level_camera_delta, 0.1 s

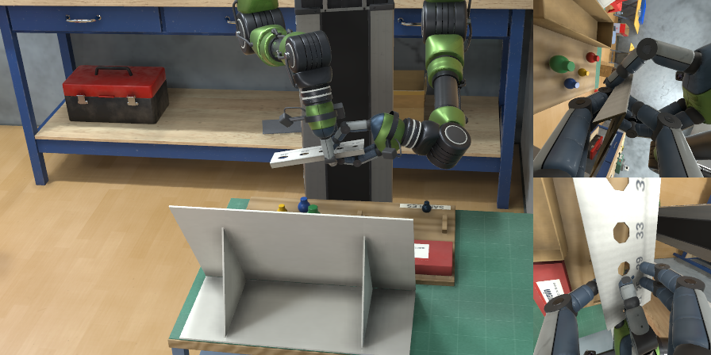R 78 898 1628, 18 93 32, -1 -33 95, 39, tips 0 -24 142, 12 32 146, -12 31 146. L 83 892 1629, -95 30 6, -30 -95 0, 0, tips 0 7 143, 12 -4 146, -12 -10 148. Base. Camera 1074, -3 50 86, 100 7 0

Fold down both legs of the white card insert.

R500494497497501500504t500494502i500502501m500503501 L500504502501500499500t500486493i500504499m500518491 B500500500
